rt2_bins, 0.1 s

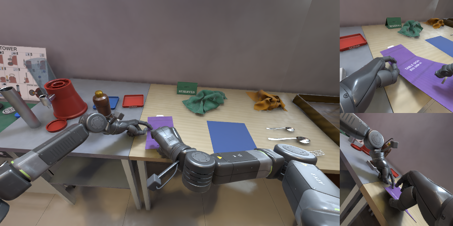R 467 -106 860, 52 11 -85, 83 17 53, 23, tips 15 21 124, 15 73 125, 6 44 74, -10 40 66, -21 39 59. L 563 -74 784, -40 -50 -76, -83 56 7, 0, tips 33 -78 95, 30 -112 119, 5 -40 64, -10 -37 58, -22 -38 54. Base. Camera 155 -30 1280, 71 -28 -65, -32 -94 5

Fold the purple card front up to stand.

0 139 125 140 128 128 128 195 128 128 128 128 128 128 128 128 128 128 128 128 128 128 128 128 128 128 128 128 128 255 128 128 128 128 127 127 128 128 128 128 128 128 128 128 128 128 128 128
